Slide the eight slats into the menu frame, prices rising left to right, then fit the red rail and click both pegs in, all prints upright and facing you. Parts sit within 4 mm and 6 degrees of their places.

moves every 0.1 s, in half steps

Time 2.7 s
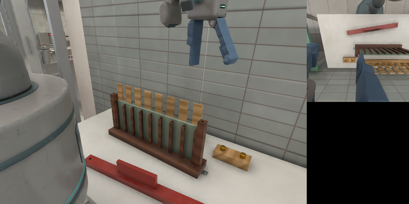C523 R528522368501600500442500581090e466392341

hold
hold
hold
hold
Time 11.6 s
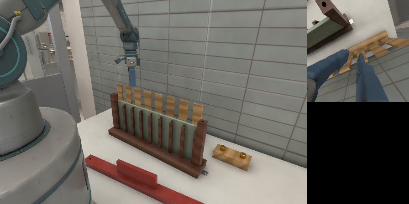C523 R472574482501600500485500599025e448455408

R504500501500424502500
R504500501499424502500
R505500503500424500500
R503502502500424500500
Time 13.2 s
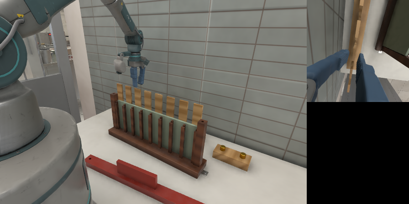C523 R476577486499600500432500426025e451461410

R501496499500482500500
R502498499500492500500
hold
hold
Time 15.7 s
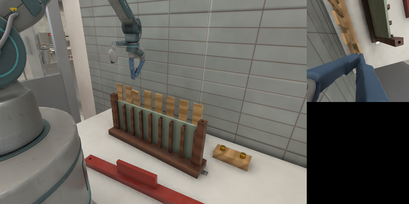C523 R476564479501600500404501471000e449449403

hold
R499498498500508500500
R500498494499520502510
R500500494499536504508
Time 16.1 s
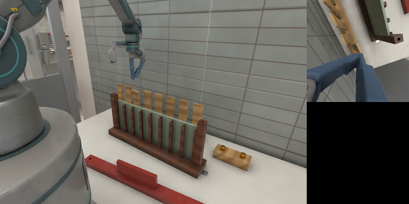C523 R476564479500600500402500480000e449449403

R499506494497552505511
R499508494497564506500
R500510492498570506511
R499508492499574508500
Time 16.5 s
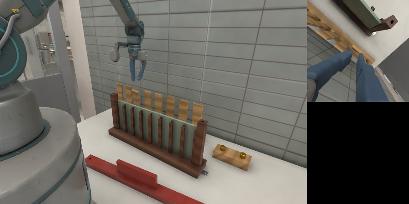C523 R476566479496600499402496521017e451451404

R498510492500574508504
R498510494501574508500
R500510496502576508500
R501508494506576508500
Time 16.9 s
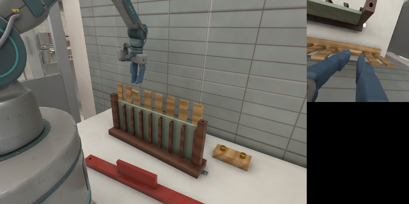C523 R476569478489599504433489574021e453451403

R502508496507574507504
R501506496505574507500
R500506496506574506500
R502508496507574505500
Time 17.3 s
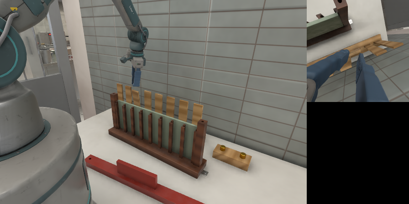C523 R476571478489598515482483597025e454449401

R504510495507574504500
R503508496508576501500
R504508496508574500500
R503506495508568501500
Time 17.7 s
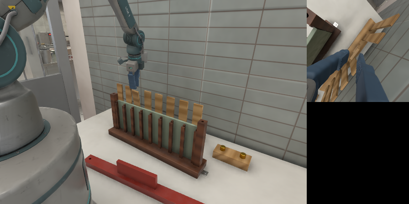C523 R477574478498597524535478591025e453446399

R503506495508560500500
R500502496506542498500
R500500496504524498500
R502500496502512499500
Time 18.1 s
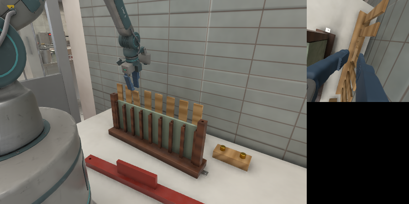C523 R477575477505596527558475577025e451444399

R502498496500506500500
hold
R499496498
hold
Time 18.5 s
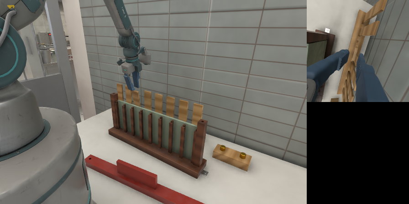C523 R477575477505596527559475577025e450444399

hold
R500506497500502500500
R499516498503502500500
R500530503
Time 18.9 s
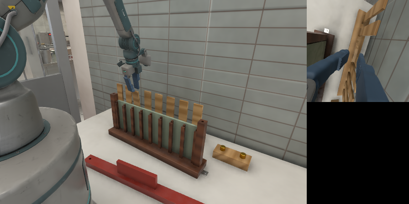C523 R477578478505596528560475576025e451445400

R499538506
R500536503
R497524500500500500475
R498508497
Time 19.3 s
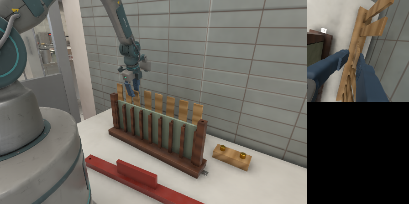C523 R477585479505596527560475576025e452450403

hold
hold
hold
hold
hold
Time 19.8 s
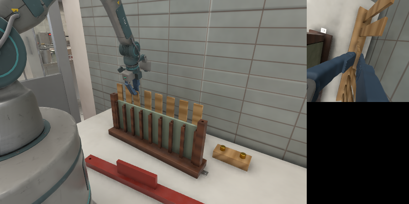C523 R477585479506596528560475576008e452451403

R498492494
R498484494
R497472490
R499466488
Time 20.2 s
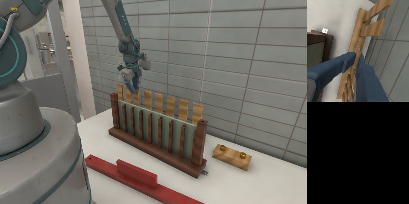C523 R477581478505596528560475576008e451448402

R498464491
R499462496500498500500
R495448494498484501500
R493432488497468500500
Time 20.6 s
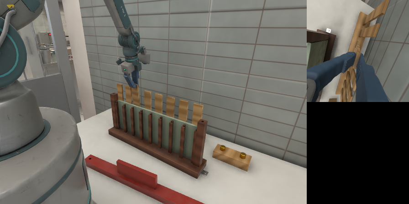C523 R476572477503596527554475580008e450443398

R489432481496448501500
R486442476494432501500
R485450476494424501500
R484450475493424498500
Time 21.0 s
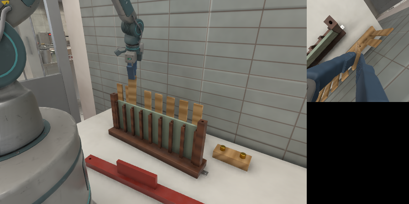C523 R473561472492597522509479597008e450437392

R486448474493424497500
R486448472494424498500
R488450472494424497500
R487450473495424495500
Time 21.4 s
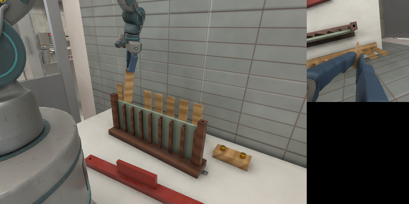C523 R471550467486598512456483588008e449433388

R486450472496424494500
R488448474496424495500
R489450473497424495500
R490450474497424494500
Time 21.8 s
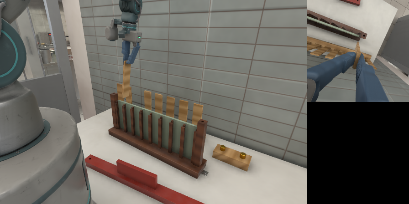C523 R468540462487599502415488551008e446429385

R489450474500424493500
R489448474501424493500
R489452472502424493500
R489458472501424496500
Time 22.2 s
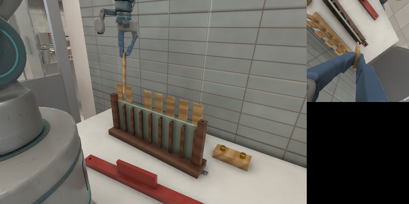C523 R466532457492600498400493505008e442424380

R487466471502424496500
R485476468505424494500
R482488465505424495500
R480504462505428498500
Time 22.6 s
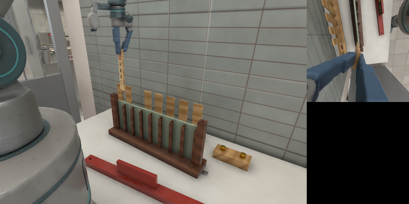C523 R463527450498600498417498445008e438419373

R481524464504436498500
R484536468504446498500
R490534479503466500500
R495524488
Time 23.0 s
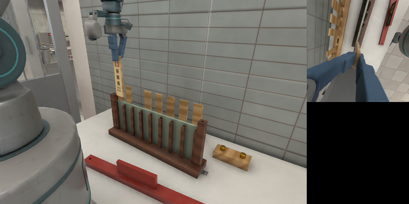C523 R460534445500600500438500421008e436417370

R499514496500498500500
R500506497
hold
hold
hold
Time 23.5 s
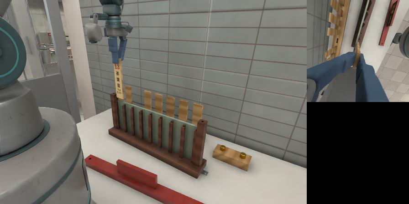C523 R460536445500600500439500421008e437418371

hold
R499504496
R498514494
R498522494
R498526494
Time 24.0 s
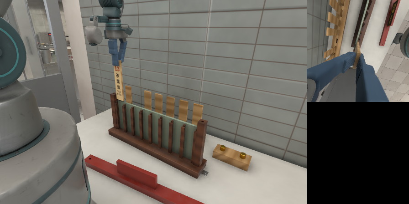C523 R460539445500600500439500421008e437419372

R498528494
R499534496
R499548498
R500564497
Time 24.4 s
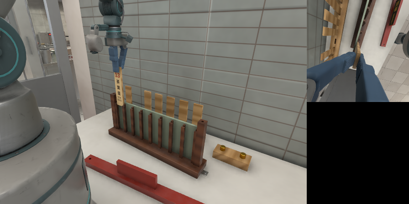C523 R460547445500600500439500421008e438421377

R499578496
R499586496
R499588496502498499500
R499586496
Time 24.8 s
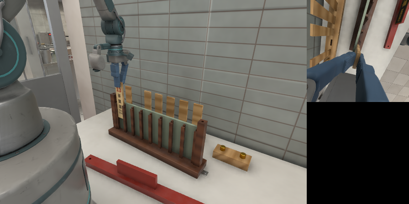C523 R460566445500600500439500421008e441429386

R498578497
R498566497
R499546496
R499528496501500502500
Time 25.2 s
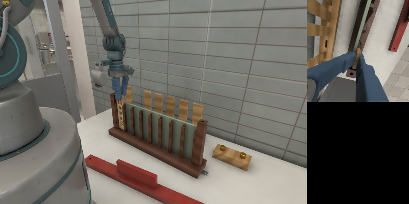C523 R460580445500600500439500420008e444437395

R499512496
hold
hold
R499506496500500500517
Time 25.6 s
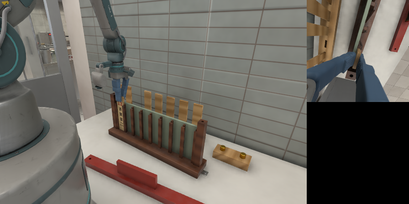C523 R460581445500600501439500420008e444438395

hold
hold
hold
R498494494
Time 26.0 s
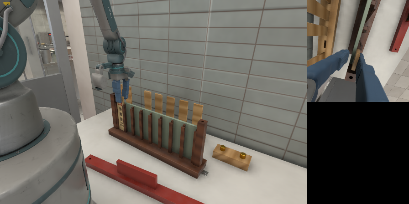C523 R460582445500600501439500420025e444438396

R497494492
R495488494
R496478495
R500460497
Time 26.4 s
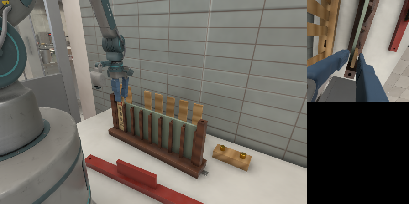C523 R459579444500600501439500421025e444436394

R505438496
R525428496
R552432493
R579454495
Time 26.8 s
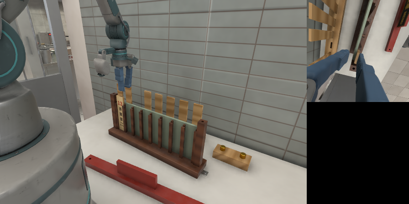C523 R467566443500600501439501421025e444430386

R594482501
R600506509
R601516513
R598522516
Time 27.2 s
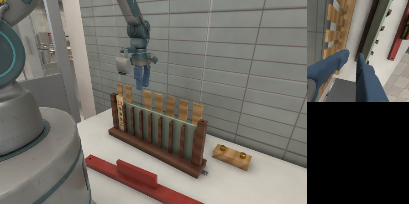C523 R488567446499600500439500420025e455434387

R596524517
R596526517
R596528517
R591528516
